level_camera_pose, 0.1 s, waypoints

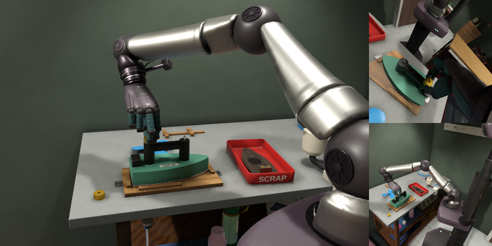R -88 297 761, 0 100 0, 43 0 -90, 19, tips 16 29 124, 23 63 125, 7 63 126, -10 41 64, -21 39 58. Base. Camera 426, 0 32 95, 100 -1 0
R478574440500600500543500410019t500500500i500500500m500500500r500500500l500500500 B500500500

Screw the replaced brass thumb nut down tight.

R478574440500600501489500401004t500508498i499497499m500496498r500500496l501501497
